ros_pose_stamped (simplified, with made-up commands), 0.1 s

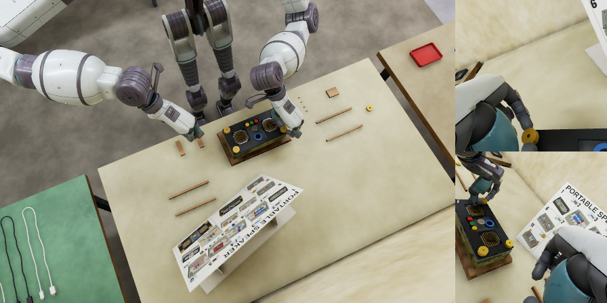R 438 -238 193, -1 0 -100, 83 55 0, 15, tips 24 34 133, 26 83 135, 9 55 92. L 534 103 74, 3 1 -100, -87 -49 -3, 8, tips 22 -37 133, 28 -77 136, 8 -55 90. Base. Camera 861 -262 1185, -29 12 -95, 41 91 -1
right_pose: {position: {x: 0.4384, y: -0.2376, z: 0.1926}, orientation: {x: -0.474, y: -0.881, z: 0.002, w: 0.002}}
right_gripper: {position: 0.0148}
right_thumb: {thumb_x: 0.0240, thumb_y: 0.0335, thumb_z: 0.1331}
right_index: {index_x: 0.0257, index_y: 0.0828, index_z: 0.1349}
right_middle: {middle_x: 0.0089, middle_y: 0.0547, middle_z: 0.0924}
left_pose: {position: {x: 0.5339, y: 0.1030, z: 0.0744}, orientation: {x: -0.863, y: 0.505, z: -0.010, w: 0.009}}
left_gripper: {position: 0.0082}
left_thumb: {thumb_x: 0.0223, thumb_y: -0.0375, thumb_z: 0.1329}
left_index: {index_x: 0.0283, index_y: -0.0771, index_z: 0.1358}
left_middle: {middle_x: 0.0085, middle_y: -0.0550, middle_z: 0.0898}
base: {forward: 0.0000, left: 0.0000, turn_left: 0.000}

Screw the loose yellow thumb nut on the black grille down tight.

right_pose: {position: {x: 0.4385, y: -0.2375, z: 0.1929}, orientation: {x: -0.474, y: -0.881, z: 0.001, w: 0.002}}
right_gripper: {position: 0.0143}
right_thumb: {thumb_x: 0.0238, thumb_y: 0.0334, thumb_z: 0.1330}
right_index: {index_x: 0.0263, index_y: 0.0830, index_z: 0.1349}
right_middle: {middle_x: 0.0089, middle_y: 0.0547, middle_z: 0.0925}
left_pose: {position: {x: 0.5340, y: 0.1030, z: 0.0741}, orientation: {x: -0.863, y: 0.506, z: -0.010, w: 0.009}}
left_gripper: {position: 0.0000}
left_thumb: {thumb_x: 0.0172, thumb_y: -0.0440, thumb_z: 0.1314}
left_index: {index_x: 0.0323, index_y: -0.0706, index_z: 0.1338}
left_middle: {middle_x: 0.0085, middle_y: -0.0550, middle_z: 0.0891}
base: {forward: 0.0000, left: -0.0001, turn_left: 0.000}
